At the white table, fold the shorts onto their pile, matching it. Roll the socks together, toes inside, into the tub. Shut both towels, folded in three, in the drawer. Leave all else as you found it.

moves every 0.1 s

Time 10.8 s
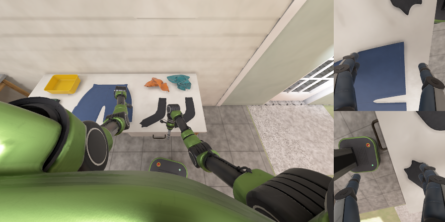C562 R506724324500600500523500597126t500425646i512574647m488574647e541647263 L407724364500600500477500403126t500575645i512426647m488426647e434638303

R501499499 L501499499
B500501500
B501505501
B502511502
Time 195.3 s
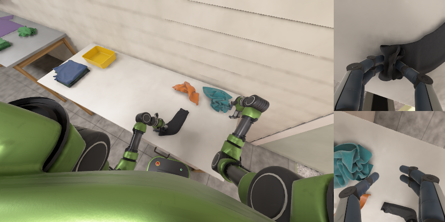C562 R613674337500600500492500400045t500468645i512531647m488531647e570651252 L487706317512599500599488508021t500520646i512482647m488482647e442652232

Lt500494500i500505500m500505500
L502500500t500494500i500505500m500505500
Lt500493499i500506500m500505500
L502500500t500493499i500506500m500506500
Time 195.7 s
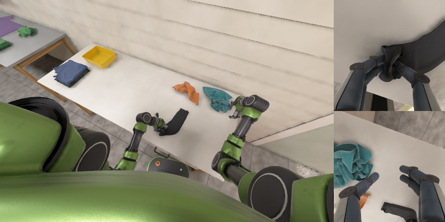C562 R613674337500600500492500400045t500468645i512531647m488531647e570651252 L488705317512599500599488508012t500515646i512486647m488486647e442652232

Lt500498499i500506499m500506499
Li500507499m500507499
L500501499i500507499m500507499
Li500507499m500507499
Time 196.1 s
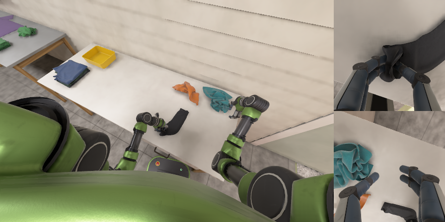C562 R614674337500600500492500400045t500468645i512531647m488531647e570651252 L488705318512599500599488508010t500516646i512489648m488489648e442652232

Li500507499m500507499
L500501499t500498499i500508499m500508499
Li500508499m500508499
Lt500495498i500504498m500505498
Lt500490497i500506497m500507497
Lt500486495i500509495m500509495
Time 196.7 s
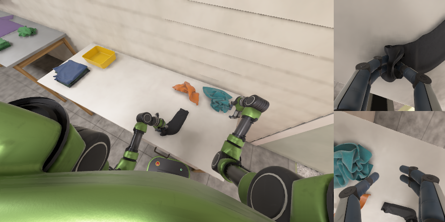C562 R613674337500600500492500400045t500468645i512531647m488531647e570651252 L489706317512599500599488508007t500518646i512493647m488493648e442652232

Lt500484495i500511495m500511495
Lt500497499i500503499m500504498
Lt500493497i500506497m500507497
Lt500489496i500509496m500510496
Lt500487495i500511495m500512495
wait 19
L500498500500500503500
L501495500500499506500
L503490500499499511500
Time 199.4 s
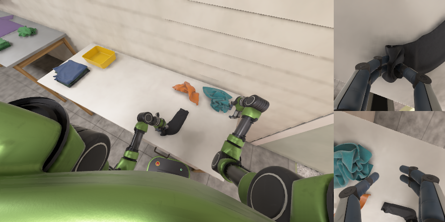C562 R613674337500600500492500400045t500468645i512531647m488531647e570651252 L489705318508600500599492508007t500518646i512494647m488494647e442653233

L505487500499498515500
L506487500499498518500
L507489500498498520500
L507491501498497520500
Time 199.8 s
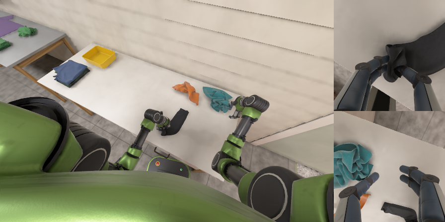C562 R614674337500600500492500400045t500468645i512531647m488531647e570651252 L490701318487599498599513510007t500517646i512494647m488493648e441654239

L507493501498497520500
L507495500498497520500
L507496500497498520500
L508497501497497520500
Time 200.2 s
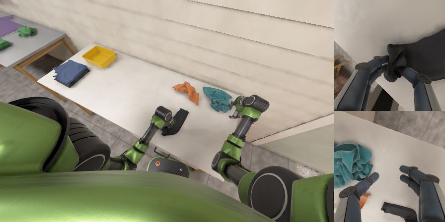C562 R613674337500600500492500400045t500468645i512531647m488531647e570651252 L492700318467594496593533512006t500517645i512494647m488493648e444655248

L509498501497497520500
L512500502497496519500
L513501502497496519500
L514501502496496519500
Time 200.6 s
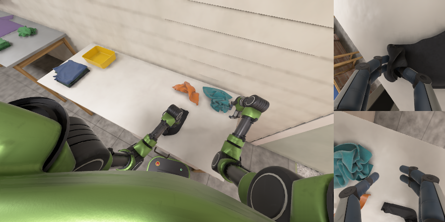C562 R613674337500600500492500400045t500468645i512531647m488531647e570651251 L496699319444583490581556515006t500516645i512493647m488493648e452655258

L514501502496496519500
L515503502496496518500
L515504502497496517500
L513505502497496514500
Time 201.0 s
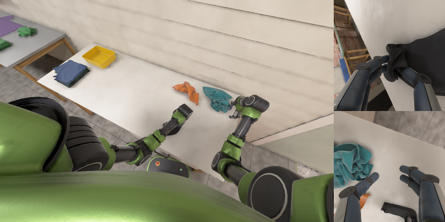C562 R613674337500600500492500400045t500468645i512531647m488531647e570651251 L500700319430570484568571515006t500516645i512493647m488493648e463652267

L510504501498497511500
L505503501
L502501500
L500500499500500501500
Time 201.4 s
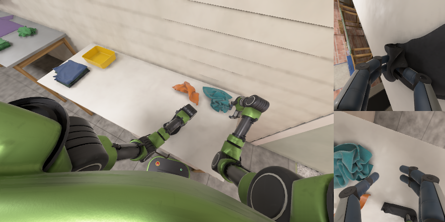C562 R613674337500600500492500400045t500468645i512531647m488531647e569651251 L502701320424562481561578516006t500516645i512493647m488493648e468651271

L499500499
hold
hold
hold
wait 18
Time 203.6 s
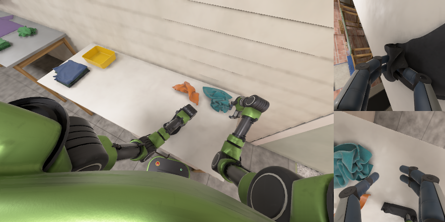C562 R613674337500600500492500400045t500468645i512531647m488531647e569651251 L502701320424562481560578515006t500516645i512493647m488493648e468651271

L500498500500500497500
L501497500501500494500t500494497i500504497m500505496
L501496500502500492500t500504500i500491499m500491499
L501497499502500491500t500512501i500481499m500481499
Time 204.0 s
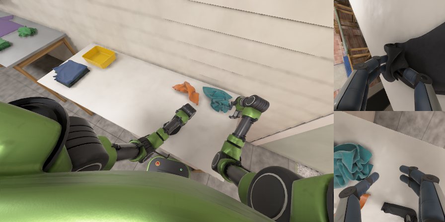C562 R613674337500600500492500400045t500468645i512531647m488531647e569651251 L503701320428567482565574516012t500518645i512489647m488489647e467651270

L501498500503500489500t500513501i500480499m500480499
L502499500504500485500t500511501
L501500500505500483500t500505500i500493500m500493500
L501501500505500482500t500501500m500498500
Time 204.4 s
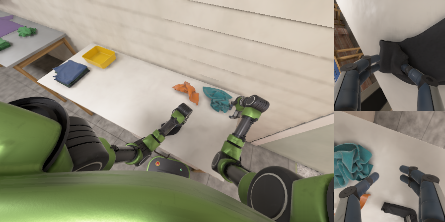C562 R613674337500600500492500400045t500468645i512531647m488531647e569651251 L504701320440579485576561519041t500530646i512472646m488472647e462653266

L501502500504500482500
L501502500504500482500
L501502500505500482500
L501502500505500482500
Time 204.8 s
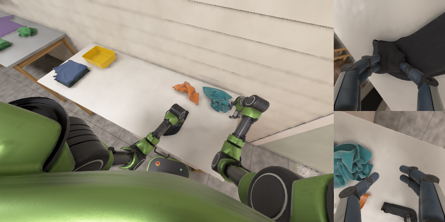C562 R613674337500600500492500400045t500468645i512531647m488531647e570651251 L505702321458590489587543522041t500529646i512472646m488472647e455654261

L501501499505500481500
L501499499505500480500
L500498499505500480500
L500498500505500480500
